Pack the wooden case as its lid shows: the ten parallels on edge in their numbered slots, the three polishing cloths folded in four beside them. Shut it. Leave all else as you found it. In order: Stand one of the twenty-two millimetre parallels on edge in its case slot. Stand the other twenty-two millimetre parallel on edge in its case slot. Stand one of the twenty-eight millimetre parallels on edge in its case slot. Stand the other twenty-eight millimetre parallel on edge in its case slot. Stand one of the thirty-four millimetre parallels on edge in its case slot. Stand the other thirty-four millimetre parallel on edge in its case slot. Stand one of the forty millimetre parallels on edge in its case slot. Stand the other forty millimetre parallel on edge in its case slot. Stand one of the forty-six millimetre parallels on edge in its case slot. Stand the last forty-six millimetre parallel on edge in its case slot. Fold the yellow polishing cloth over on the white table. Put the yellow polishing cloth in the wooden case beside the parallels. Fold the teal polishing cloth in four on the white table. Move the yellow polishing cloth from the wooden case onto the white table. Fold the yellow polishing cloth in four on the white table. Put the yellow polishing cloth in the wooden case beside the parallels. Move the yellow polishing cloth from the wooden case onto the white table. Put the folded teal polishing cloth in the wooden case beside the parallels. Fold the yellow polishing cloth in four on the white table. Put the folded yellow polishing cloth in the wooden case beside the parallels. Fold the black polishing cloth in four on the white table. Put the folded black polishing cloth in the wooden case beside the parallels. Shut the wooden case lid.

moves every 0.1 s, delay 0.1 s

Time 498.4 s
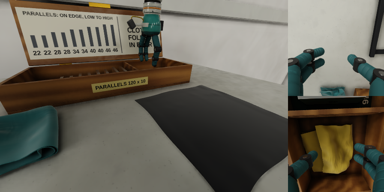C526 R506518372497600506458493590072t500455645i512544647m488544647e563444321 L377503252500600500458500591044t500531646i512470647m488470646e376436178 E475526

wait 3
R501502500
R503505500
R505509499501500500500
R507512499
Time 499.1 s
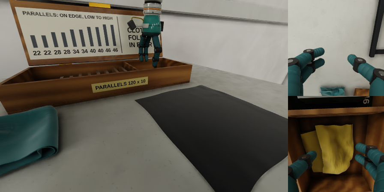C526 R506519372497600506458493590074t500454645i512545647m488545647e563445321 L377503252500600500458500591044t500531646i512470647m488470646e376436178 E475526

R508514500502501501500
R508514500
R507513500501500501500
R505511500
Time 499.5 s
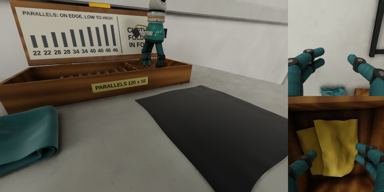C526 R509525372496600509458491590075t500454645i512545647m488545647e567447321 L377503252500600500458500591044t500531646i512470647m488470646e376436178 E475526

R503509500
R501507499
R500507500
R500506500
